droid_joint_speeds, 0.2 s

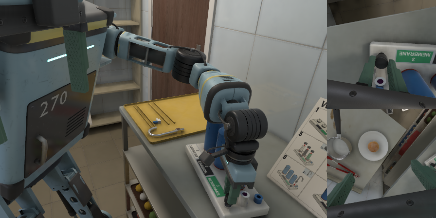R joints 15 134 31 119 140 -87 41, 320 -290 431, 0 0 -100, 0 100 0, 110. L joints 97 6 -93 65 -98 82 -101, 549 14 75, 1 0 -100, -35 94 0, 24. Torso joints 472. Base. Camera 500 -466 536, -25 86 -44, 95 30 4

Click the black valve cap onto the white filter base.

[-0.01, 0.00, 0.00, 0.00, 0.00, 0.00, 0.00, 0.00, -0.03, -0.01, -0.02, -0.04, -0.02, -0.03, -0.02, 0.86, 0.000, 0.000, 0.000, 0.00]
